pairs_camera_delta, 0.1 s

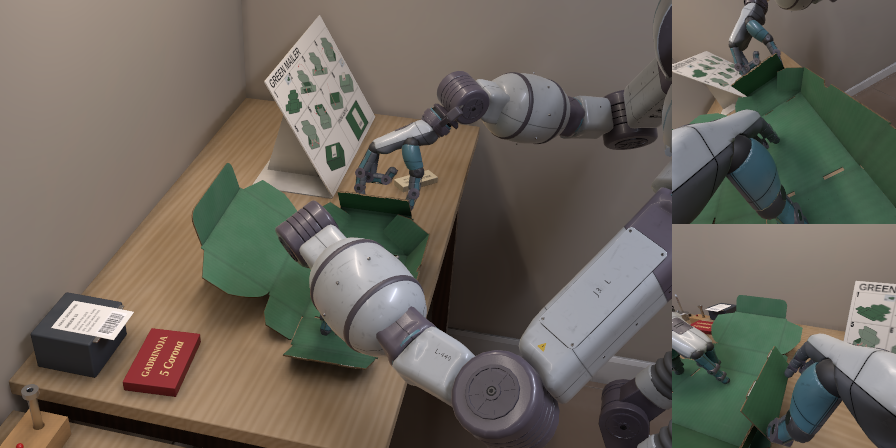R 98 -54 1782, -17 98 11, -96 -19 20, 51, tips 19 8 153, 22 105 155, 8 55 93. L -5 143 1637, -1 84 54, -18 53 -83, 85, tips 22 13 151, 21 -131 152, 8 -54 93. Base. Camera 1028, 1 -84 -54

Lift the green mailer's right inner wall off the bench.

R: position x=-13 y=+11 z=-33 rotation rx=-0.1 ry=+0.3 rz=+0.0 grip=-2 thumb thumb_x=+5 thumb_y=+3 thumb_z=+1 index index_x=+0 index_y=-1 index_z=+0 middle middle_x=+0 middle_y=+0 middle_z=-1 | L: position x=-3 y=+20 z=+8 rotation rx=+0.2 ry=+0.8 rz=+0.2 grip=-15 thumb thumb_x=-9 thumb_y=-9 thumb_z=+1 index index_x=+1 index_y=+22 index_z=+5 middle middle_x=+0 middle_y=+0 middle_z=+0 | base forward=+0 left=+0 turn_left=+0.0
